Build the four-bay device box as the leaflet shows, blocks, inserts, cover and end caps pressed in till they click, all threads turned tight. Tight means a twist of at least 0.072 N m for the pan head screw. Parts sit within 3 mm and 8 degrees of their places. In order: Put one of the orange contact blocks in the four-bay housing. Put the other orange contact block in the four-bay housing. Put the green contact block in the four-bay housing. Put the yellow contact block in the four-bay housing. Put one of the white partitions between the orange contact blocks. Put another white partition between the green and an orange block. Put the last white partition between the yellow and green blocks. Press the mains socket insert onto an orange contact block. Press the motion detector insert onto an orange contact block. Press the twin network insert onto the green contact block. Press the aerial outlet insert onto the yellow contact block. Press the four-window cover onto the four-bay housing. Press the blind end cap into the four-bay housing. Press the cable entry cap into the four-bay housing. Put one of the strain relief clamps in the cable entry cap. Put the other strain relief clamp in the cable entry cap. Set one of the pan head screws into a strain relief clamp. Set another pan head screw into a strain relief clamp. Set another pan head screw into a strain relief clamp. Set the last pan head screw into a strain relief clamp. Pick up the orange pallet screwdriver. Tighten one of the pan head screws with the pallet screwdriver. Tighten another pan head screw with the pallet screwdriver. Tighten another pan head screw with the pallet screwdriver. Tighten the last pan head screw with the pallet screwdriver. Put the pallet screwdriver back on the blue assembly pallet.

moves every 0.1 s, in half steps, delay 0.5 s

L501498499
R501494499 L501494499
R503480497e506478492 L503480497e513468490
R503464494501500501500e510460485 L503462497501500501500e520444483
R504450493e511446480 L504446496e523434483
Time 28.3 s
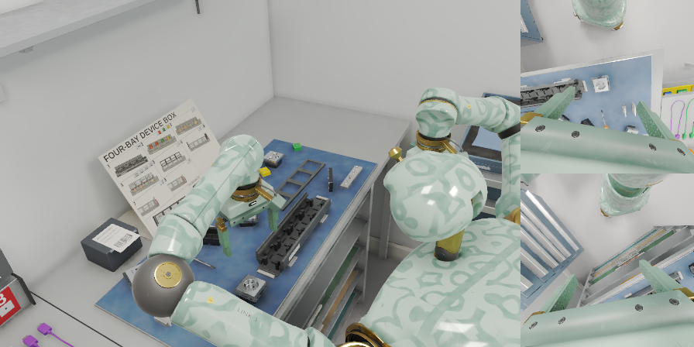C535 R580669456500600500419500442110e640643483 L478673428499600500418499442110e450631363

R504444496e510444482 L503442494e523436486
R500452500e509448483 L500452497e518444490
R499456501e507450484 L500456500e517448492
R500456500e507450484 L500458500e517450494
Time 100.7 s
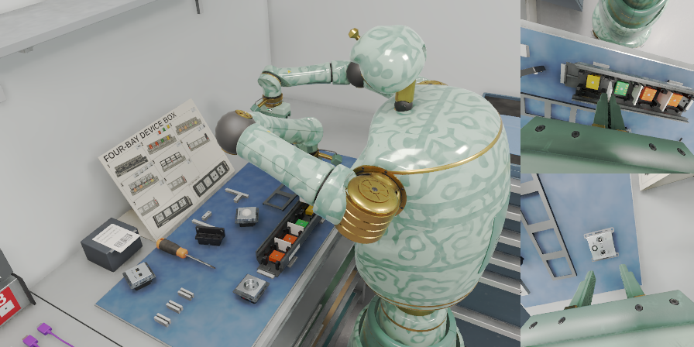C535 R496704597500600500415500553043e567646587 L516708508500600500446500416002e475621458

L500520500e497520503
L500522500e497520503
L500524500e500520506
L500522500e500520506
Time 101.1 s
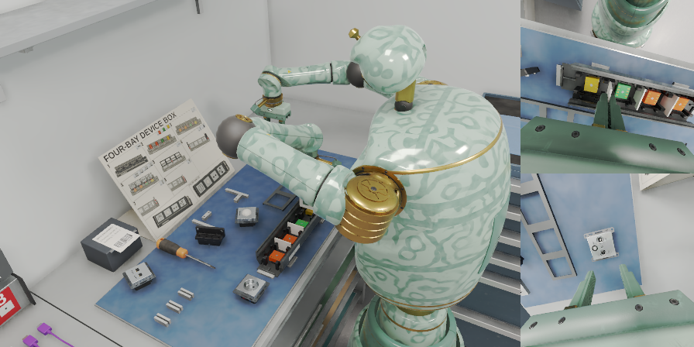C535 R496704597500600500415500553043e567646587 L516714508500600500446500416002e475624459

L501522499
L501520499
L500514500499498501500
L500506500
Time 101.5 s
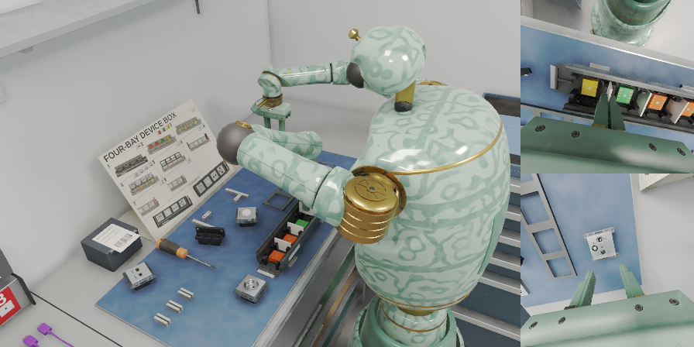C535 R496704597500600500415500553043e567646587 L515719508500600500446500416002e474628460

L500502500500500500500
hold
hold
hold
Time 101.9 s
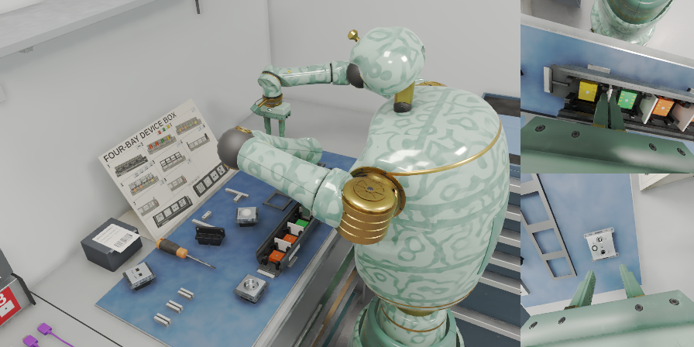C535 R496704597500600500415500553043e567646587 L516724508500600500446500416002e474632461

hold
L501500499
L503500497
hold
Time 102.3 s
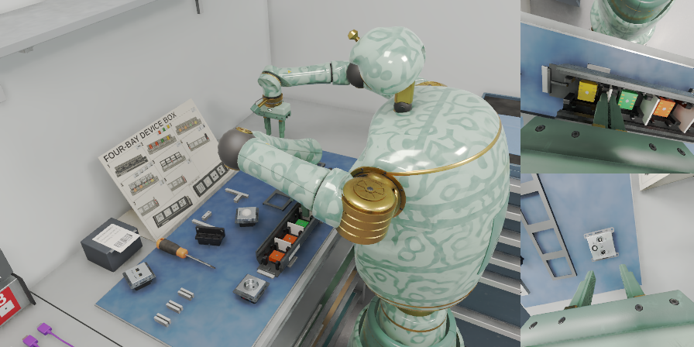C535 R496704597500600500415500553043e567646587 L515724508500600500447500415002e474633461

hold
hold
L500500500500500500540
L500500500500500500540
L500500500500500500540
L501500499500500500532
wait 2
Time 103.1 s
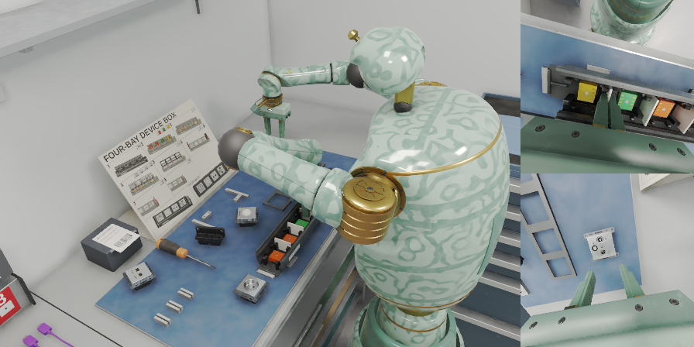C535 R496704597500600500415500553043e567646587 L516724508500600500447500415002e474633461

L500492500
L500482500
L501466499
L501448499
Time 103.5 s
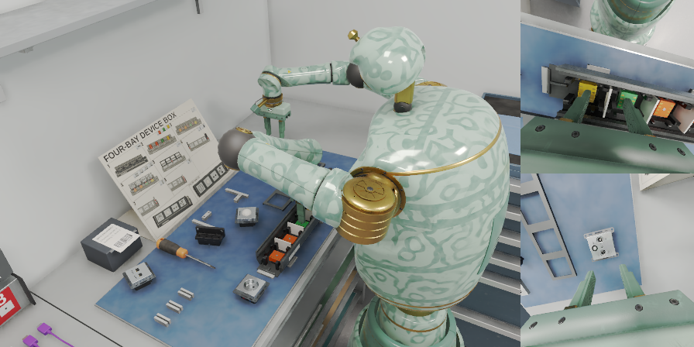C535 R496704597500600500415500553043e567646587 L516724508500600500447500415067e474633461

L496444490500506500500
L486450474500516500500
L469464449500532500500
L454476425500550500500
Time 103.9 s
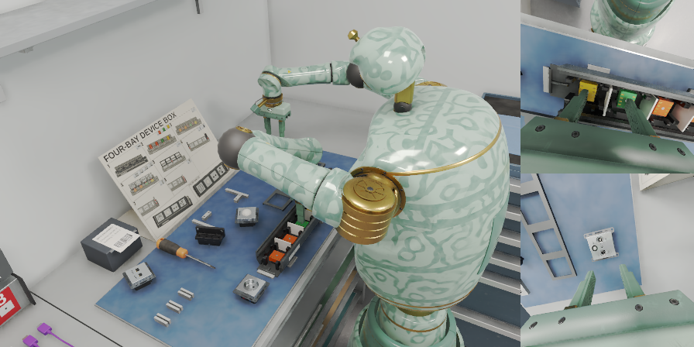C535 R496704597500600500415500553043e567646587 L516723508500600500447500415067e474632461

L446488408500560500500
L443498402499564501500
L443502402497564500500
L441502401497564500500
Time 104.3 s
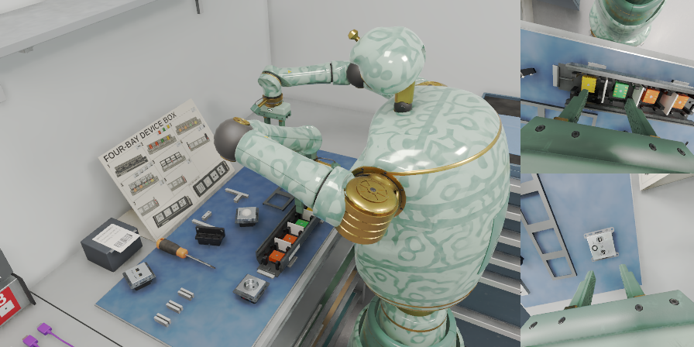C535 R496704597500600500415500553043e567646587 L514712506500600500442500418067e473624457

L441500401499564501500
L441500401499564501500
L441502401499564501500
L441506401497564500500
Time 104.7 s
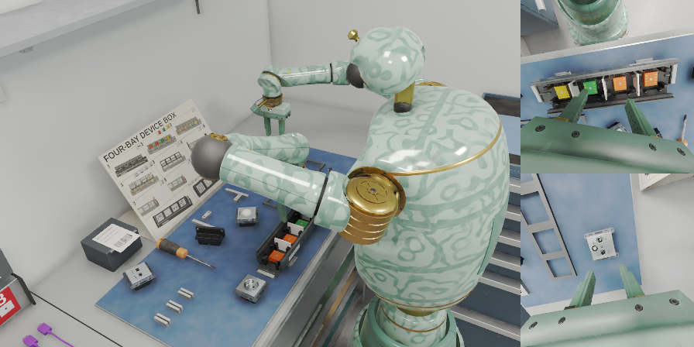C535 R496704597500600500415500553043e567646587 L505709491500600501418501442067e462624437

L443508402497564500500
L444510403499562501500
L454512416499552501500
L467510438499538501500
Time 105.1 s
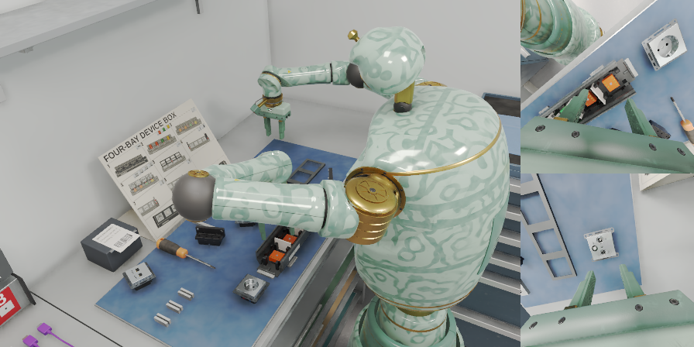C535 R496704597500600500415500553043e567646587 L492709468500600501400500491067e457628409

L479506464497522500500
L490502484497510500500
hold
L501500499
